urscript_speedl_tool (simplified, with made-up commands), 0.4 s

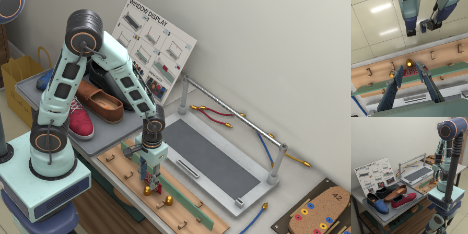R 38 1296 1072, 0 100 0, -69 0 72, 41. Base. Camera 1380, 7 68 73, 100 -10 0

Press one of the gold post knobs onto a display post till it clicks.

speedl(in_tool([-0.001, -0.002, 0.016, 0.00, 0.00, 0.00]), a=5)
rq_move(179)
set_base([0.000, 0.000, 0.000])
